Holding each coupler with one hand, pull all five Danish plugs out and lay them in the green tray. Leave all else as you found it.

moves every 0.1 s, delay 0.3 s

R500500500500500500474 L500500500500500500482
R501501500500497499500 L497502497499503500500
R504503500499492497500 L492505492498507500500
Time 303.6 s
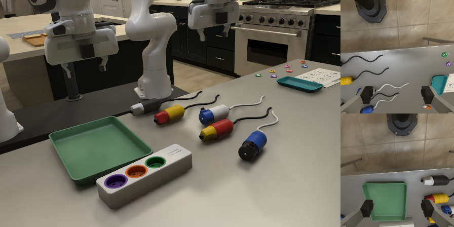C524 R434560465500600500586500552080e331470514 L534553527500600500586500551080e465470620

R507506500499487495500 L485509486497513501500
R510508500499482493500 L479512481495518501500
R512510500498478491500 L475515477494521501500
R512511500498475489500 L472517474493524502500
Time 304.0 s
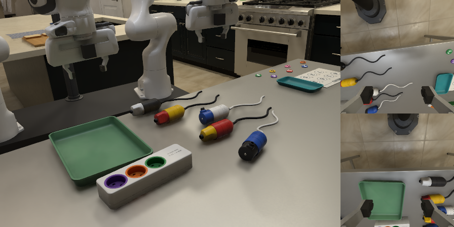C524 R435561465503600499581498559074e331470514 L531554524500600498589501545069e465470620

R513511500498473489500 L470519473492526502500
R514511500497473489500 L469518472492527502500
R514510501497474488500 L469517472492527502500
R513511500498474489500 L469518472492526502500
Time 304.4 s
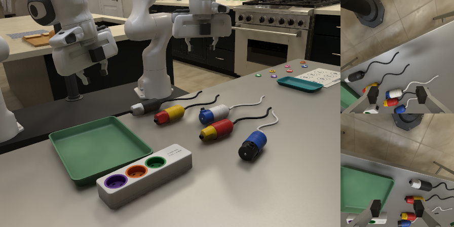C524 R440566465517599501554490583054e332471513 L520561514495599490599506511062e468470619

R513512500498473489500 L469519472492526502500
R514511501498473489500 L469519472492526502500
R513511501498474489500 L469518472492526502500
R513510501498474489500 L468517472491526502500
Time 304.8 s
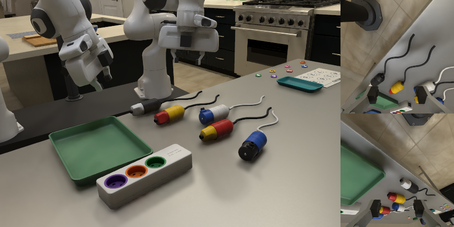C524 R446570465532595507514488598054e336471510 L506569502487598483595508470062e473469612

R513510500497475490500 L470517474492525502500
R512510500498477491500 L474516476493523502500
R509508501499481492500 L478512481494518501500
R506506500499486494500 L483509485496513501500
